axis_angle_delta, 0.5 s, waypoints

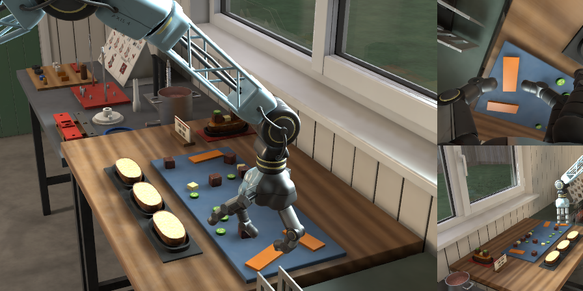R 763 -355 63, -2 2 -100, -34 94 3, 45, tips 0 -36 159, 30 123 157, 0 31 160, -30 123 158. Base. Camera 126 -1288 800, 44 79 -42, 87 -49 0

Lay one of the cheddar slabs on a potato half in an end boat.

position: 0.2 0.4 -3.9; rotation: -0.40 -0.41 -0.82 0.1; gripper: 3.8; thumb: 0.0 0.3 -0.1; index: 0.0 -0.4 0.5; middle: 0.0 -0.5 -0.1; ring: 0.0 -0.4 0.3
base: 0.0 0.0 0.0
